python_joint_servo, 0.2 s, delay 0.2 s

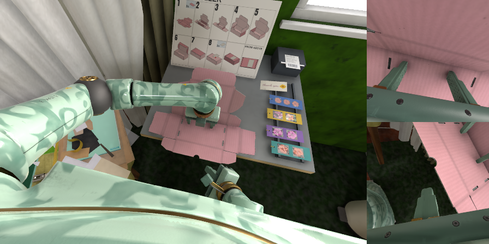R joints -12 27 -50 124 1 -61 -6, 272 -44 787, 57 39 -72, 82 -24 52, 0. L joints 62 14 -85 89 80 -101 108, 439 21 816, 13 0 -99, 1 -100 0, 80. Torso joints 356. Base. Camera 122 15 1374, 48 11 -87, 23 -97 0
right.servo_j([-0.205, 0.464, -0.873, 2.164, 0.010, -1.057, -0.105])
right.gripper.move(0.000)
left.servo_j([1.073, 0.245, -1.491, 1.553, 1.399, -1.757, 1.878])
left.gripper.move(0.080)
torso.move(0.356)
base.move(0.000, 0.000, 0.000)

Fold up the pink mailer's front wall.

right.servo_j([-0.197, 0.468, -0.869, 2.164, 0.025, -1.061, -0.108])
left.servo_j([1.065, 0.239, -1.498, 1.534, 1.383, -1.748, 1.872])
